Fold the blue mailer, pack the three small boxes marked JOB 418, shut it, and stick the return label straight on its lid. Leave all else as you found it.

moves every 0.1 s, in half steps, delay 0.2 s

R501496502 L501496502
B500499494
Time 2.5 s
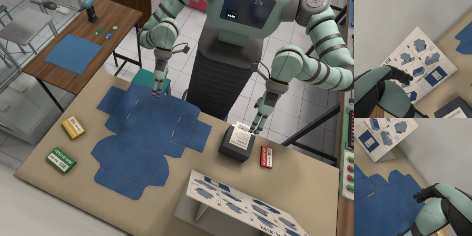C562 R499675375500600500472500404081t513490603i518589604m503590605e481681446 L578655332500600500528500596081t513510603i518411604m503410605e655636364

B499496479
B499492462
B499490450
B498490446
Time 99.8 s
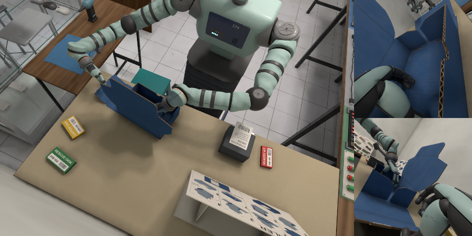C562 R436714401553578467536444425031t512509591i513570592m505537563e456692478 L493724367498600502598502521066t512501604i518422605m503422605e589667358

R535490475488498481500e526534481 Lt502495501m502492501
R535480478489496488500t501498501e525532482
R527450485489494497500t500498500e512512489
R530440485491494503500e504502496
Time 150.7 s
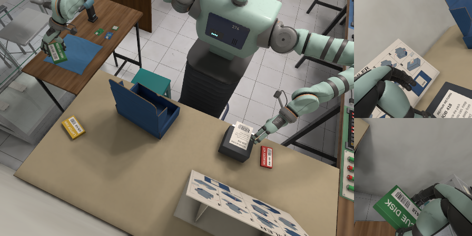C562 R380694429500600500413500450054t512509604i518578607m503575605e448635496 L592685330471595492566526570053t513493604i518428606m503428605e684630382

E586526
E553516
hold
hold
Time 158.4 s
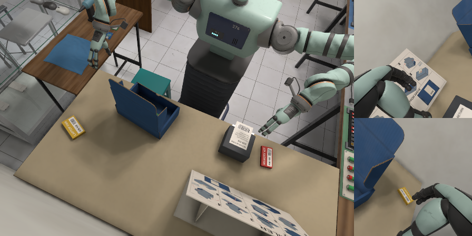C562 R435676402504599489451492413079t513494604i518585605m503585605e451630501 L592666330471595492566526570053t513493604i518428606m503428605e685625386

hold
hold
hold
R500500497
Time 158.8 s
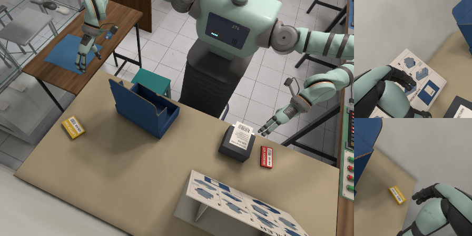C562 R428676398503599488447491416079t513494604i518585605m503585605e450631497 L592666330471595492566526570053t513493604i518428606m503428605e685624386

R500500497
R500498497 L500496500
hold
hold
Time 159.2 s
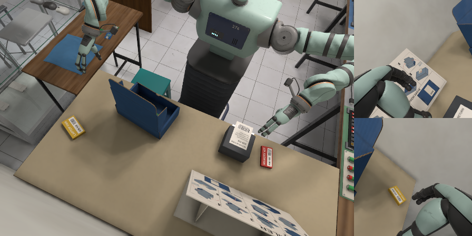C562 R428676398503599488447491416079t513494604i518585605m503585605e449631496 L592666330471595492566526570053t513493604i518428606m503428605e685624386

hold
R501498501
R501500501 L501500501
R500510500e497518494 L500510500e498512496
R500528500501500501500e493542493 L500528500e494522497
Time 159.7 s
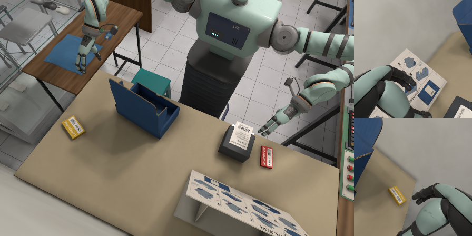C562 R428676397503599488447491416079t513494604i518585605m503585605e449631496 L592666330471595492566526570053t513493604i518428606m503428605e685625386

R500544500e493556493 L500544500501500499500e492526500
R499550499501500499500e493556496 L499550499e489524501
R500550500e494552497 L500548500e489518503
R503538503e496544499 L502538504e488514508
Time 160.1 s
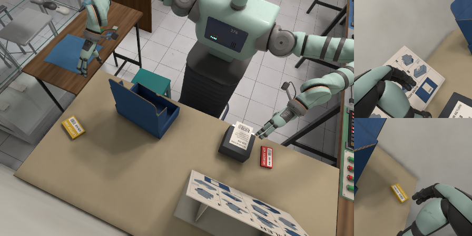C562 R428683397503599489446492416079t513494604i518585605m503585605e448638495 L592673329471595492567526570053t513493604i518428606m503428605e683628386

R503530506e497540500 L503532506e485512511
R503526506499500501500e500538500 L503528506e485512513
R502514504e501530501 L503516506499500501500e488516516
R503498503e501516501 L503498503e495510512
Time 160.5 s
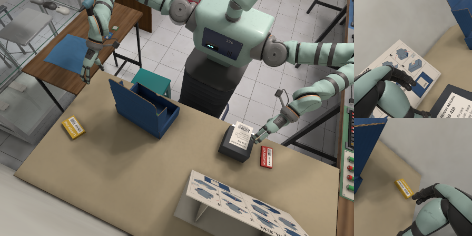C562 R428693397503599489447493416079t513494604i518585605m503585605e447648495 L592683329471596493567525570053t513493604i518428606m503428605e681631388

hold
L504496504
hold
hold
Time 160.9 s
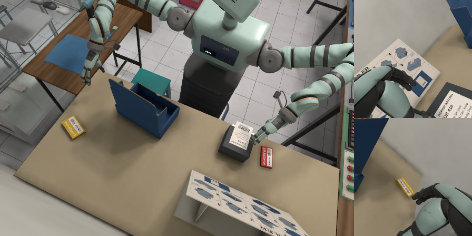C562 R428694397503599488446492416079t513494604i518585605m503585605e448652496 L592685329471595492566526570053t513493604i518428606m503428605e679632391

R481508461503510500500t500496499i500503499m500504500
R462512423504518501500i500504499m500505500
R457516407507520501500
R457516407509522502500
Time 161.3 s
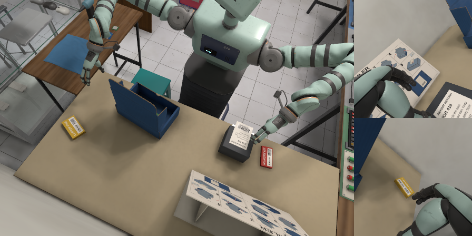C562 R427695394503599489444493417080t513493604i518586605m503586605e446656492 L592685330471595492566526570053t513493604i518428606m503428605e679632391

R459514409509522502500
R460512410507520504500 L504496504
R462518411507518504500
R463528413504514504500
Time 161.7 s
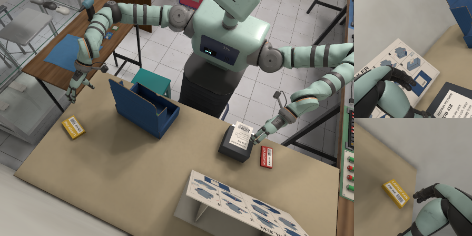C562 R416699374502600496432498427081t513490603i518589604m503590605e441669466 L592685329471595492566526570053t513493604i518428606m503428605e679632391

R463542418502508504500
R467548429500504503500
R481530458
R497508489
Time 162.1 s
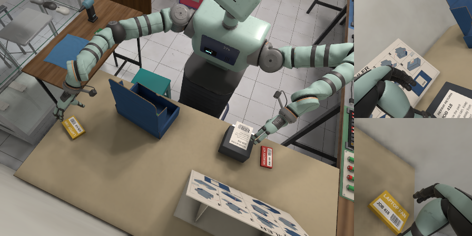C562 R407706355501600500425501434081t513490603i518589604m503590605e448674440 L592685329471595492566526570053t513493604i518428606m503428605e679632391

hold
R502498504
R501504501t500502501i500497501m500497500
R501534501t500504501i500495501m500495500
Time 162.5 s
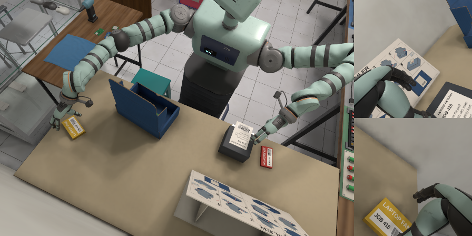C562 R405710349500600500424500435081t513490603i518589604m503590605e452675433 L592685330471595492566526570053t513493604i518428606m503428605e679632391

R502560504t500505501m500495500
R500550506t500505501i500494500m500495500
R499528504i500495500m500495500
R502518504t500503500i500495500m500495500
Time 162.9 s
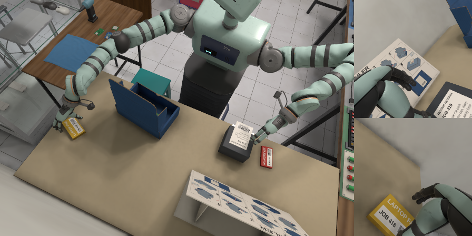C562 R405717349500600500424500435080t512493604i518585605m503586605e452679434 L592685329471595492566526570053t513493604i518428606m503428605e679632391

R503516503t500503500i500495500m500495500
Ri500495500m500495500
Rt500502499i500495500m500495500
R503498503t500503500i500495500m500495500
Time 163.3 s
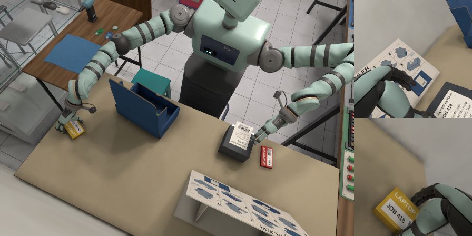C562 R405723350500600500424500435068t513498605i518578605m503580605e452681434 L592685330471595492566526570053t513493604i518428606m503428605e679632391

Rt500504500i500495500m500495500
Rt500504500i500495500m500495500
Rt500504500i500495500m500495500
Rt500499500i500500501m500495500
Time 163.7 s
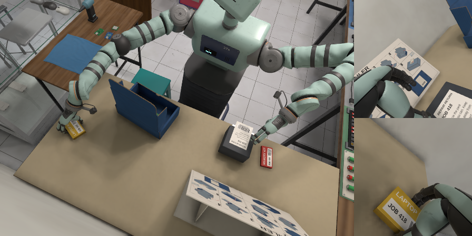C562 R405724349500600500424500435059t513501605i518572605m503573605e452682434 L592685330471595492566526570053t513493604i518428606m503428605e679632391

Rt500501500i500499500m500499500
Rt500506501i500497500
R500494503t500511500i500494499m500499499
R500484503t500513500i500493499m500497499
R503472503
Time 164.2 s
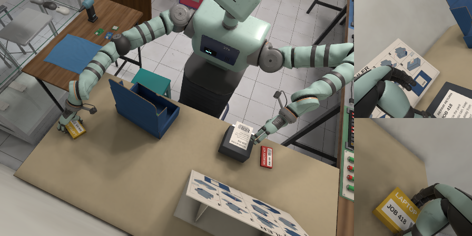C562 R405724350500600500424500435055t513502605i518570606m503570605e452682434 L592685330471595492566526570053t513493604i518428606m503428605e679632391

R503454503i500492500m500496500
R502438504
R502430504
R503434503
